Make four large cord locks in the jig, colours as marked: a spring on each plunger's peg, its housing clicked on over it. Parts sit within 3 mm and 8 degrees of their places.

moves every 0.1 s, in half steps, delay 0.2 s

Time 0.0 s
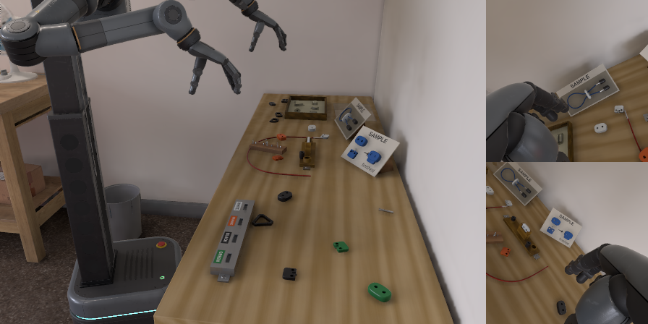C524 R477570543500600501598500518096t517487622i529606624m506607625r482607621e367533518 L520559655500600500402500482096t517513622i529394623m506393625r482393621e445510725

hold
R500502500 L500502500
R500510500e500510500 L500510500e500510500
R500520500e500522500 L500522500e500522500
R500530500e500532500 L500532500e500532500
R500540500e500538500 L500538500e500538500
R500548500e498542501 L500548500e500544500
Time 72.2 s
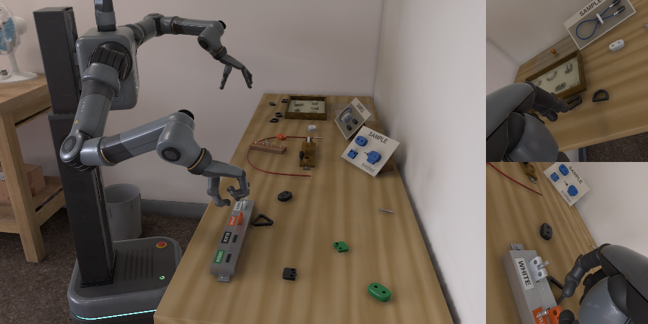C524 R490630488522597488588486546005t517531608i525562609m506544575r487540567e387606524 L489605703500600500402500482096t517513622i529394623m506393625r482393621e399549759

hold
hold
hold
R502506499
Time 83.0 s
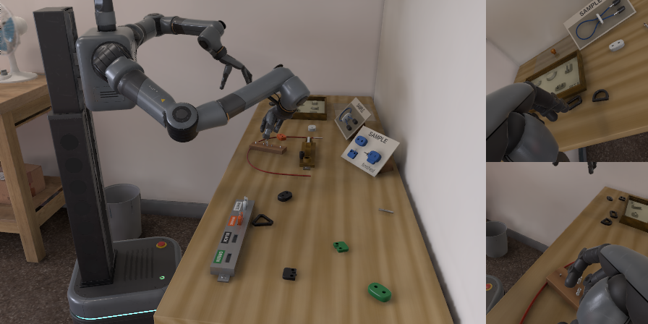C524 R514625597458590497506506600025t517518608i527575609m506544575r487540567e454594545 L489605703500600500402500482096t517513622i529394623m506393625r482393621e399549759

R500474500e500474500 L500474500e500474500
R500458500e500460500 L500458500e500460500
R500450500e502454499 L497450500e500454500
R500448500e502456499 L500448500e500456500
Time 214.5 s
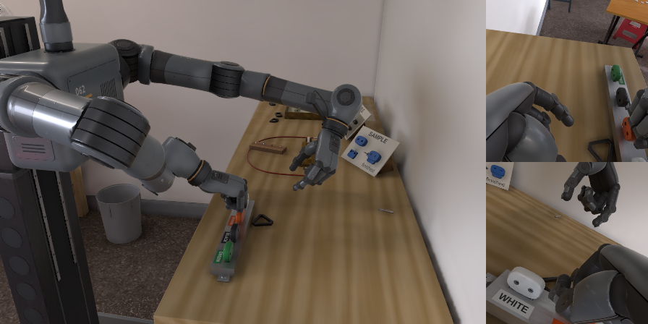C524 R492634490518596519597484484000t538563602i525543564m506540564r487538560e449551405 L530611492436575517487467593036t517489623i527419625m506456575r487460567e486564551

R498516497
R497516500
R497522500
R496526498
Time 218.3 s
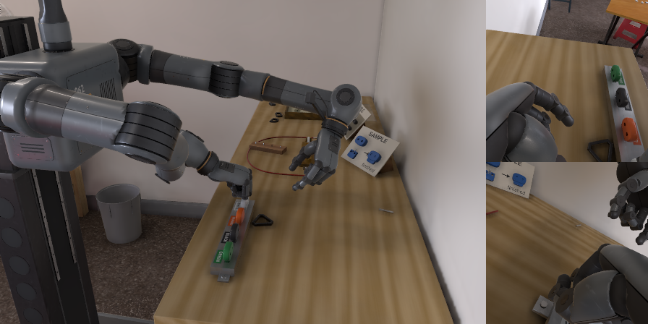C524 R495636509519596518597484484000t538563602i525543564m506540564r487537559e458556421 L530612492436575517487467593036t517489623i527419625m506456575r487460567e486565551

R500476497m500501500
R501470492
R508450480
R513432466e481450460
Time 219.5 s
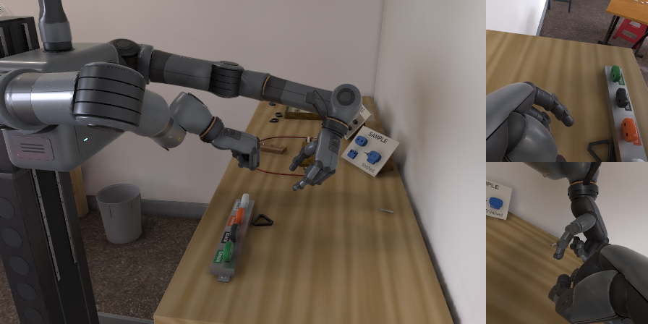C524 R500610495519596519597484484000t538563602i525543564m506541564r487538559e449537406 L530611492436575517487467593036t517489623i527419625m506456575r487460567e486564550

Ri500499500
Rt499495505i499495512m500499504r500499501
Rt497477517i499501539m500501523r501497514
Rt489448523i501530558m500527552r500510545
Rt483438514i505567548m500559554r497547560
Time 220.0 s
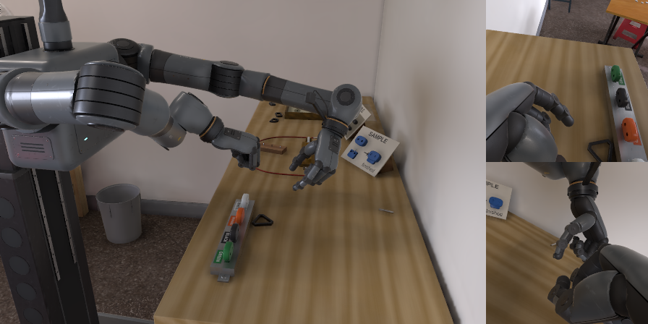C524 R500610495519596519597484484000t537554610i524537577m506539571r487536563e449537406 L530611492436575517487467593036t517489623i527419625m506456575r487460567e486564550

Rt484450503i505561523m500558535r495564546
Rt488470496i503536499m500538509r495558517
Ri501511497m500519499r497530500
Rr499513497
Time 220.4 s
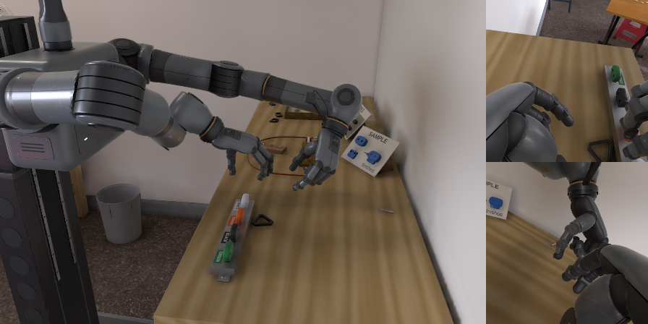C524 R500610495519596519597484484091t520492624i529601625m506597626r483594624e449537406 L530611492436575517487467593036t517489623i527419625m506456575r487460567e486564550

hold
Rr500503499
hold
hold
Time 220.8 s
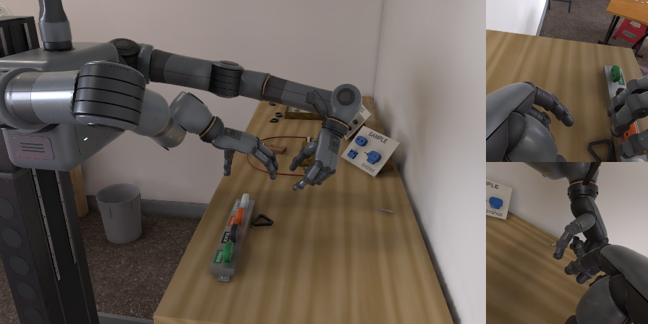C524 R500610495519596519597484484096t517487622i529606624m506607624r482606621e449537406 L530611492436575517487467593036t517489623i527419625m506456575r487460567e486564550

hold
hold
hold
hold
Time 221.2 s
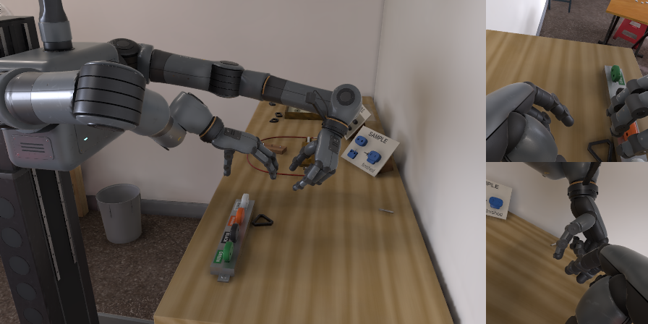C524 R500610495519596519597484484096t517487622i529606624m506607624r482607621e449537406 L530611492436575517487467593036t517489623i527419625m506456575r487460567e486564550

hold
hold
hold
hold
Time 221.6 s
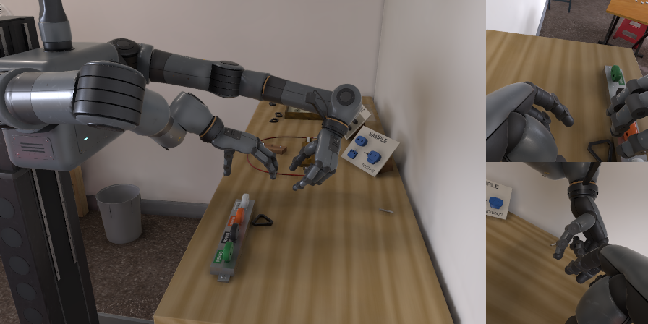C524 R500610495519596519597484484096t517487622i529606624m506607624r482607621e449537406 L530611492436575517487467593036t517489623i527419625m506456575r487460567e486564550

done
